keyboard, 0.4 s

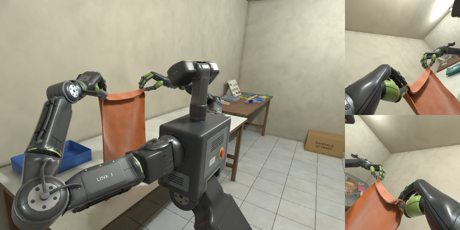R -131 155 1008, -73 57 -38, -50 -82 -26, 0, tips 15 43 122, 21 59 125, 4 58 126, -13 52 122, -28 54 109. L -265 144 805, 8 57 82, -7 82 -57, 0, tips 17 -43 122, 21 -57 125, 4 -56 125, -13 -52 122, -28 -54 110. Base. Camera 1438, 1 27 96, 100 -5 0

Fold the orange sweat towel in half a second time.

R> a23 f22 w16 i1 l1 x1 L> a23 f21 w15 k1
